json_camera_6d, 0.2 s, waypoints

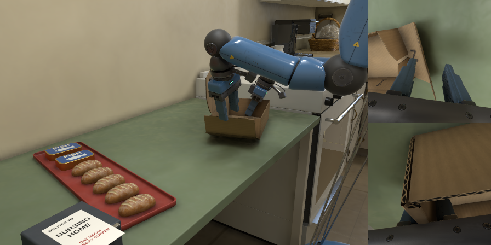R 282 -46 1373, -36 83 42, -35 29 -89, 22. L 138 -33 983, 21 81 55, -67 53 -52, 47. Base. Camera 1172, -2 -95 -30
{"right": {"position": [0.282, -0.046, 1.373], "rotation": [0.861, 0.473, -0.188, -0.355, 0.293, -0.888], "gripper": 0.022}, "left": {"position": [0.138, -0.033, 0.983], "rotation": [0.708, 0.260, -0.656, -0.674, 0.525, -0.520], "gripper": 0.047}, "base": [0.000, 0.000, 0.000]}

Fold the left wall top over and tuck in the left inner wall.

{"right": {"position": [0.281, -0.037, 1.378], "rotation": [0.855, 0.485, -0.182, -0.352, 0.288, -0.891], "gripper": 0.022}, "left": {"position": [0.129, -0.023, 0.972], "rotation": [0.807, 0.202, -0.556, -0.556, 0.579, -0.597], "gripper": 0.047}, "base": [0.000, 0.000, 0.000]}
